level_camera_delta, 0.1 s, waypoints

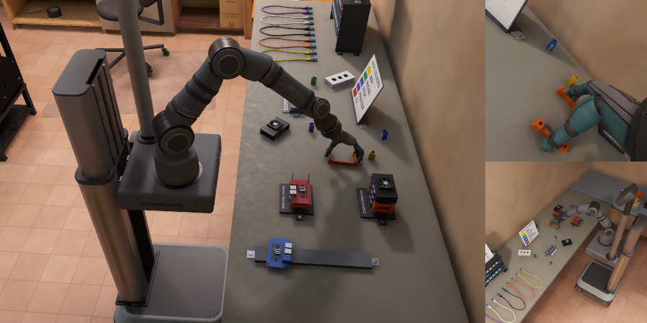R 326 985 1031, 0 100 -1, 99 0 -16, 81, tips 13 -11 103, 18 90 104, 3 88 105. Base. Camera 1000, 0 70 71, 100 -1 0

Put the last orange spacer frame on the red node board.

R500500500501500500500t500502502i500496501m500495500 B500500500
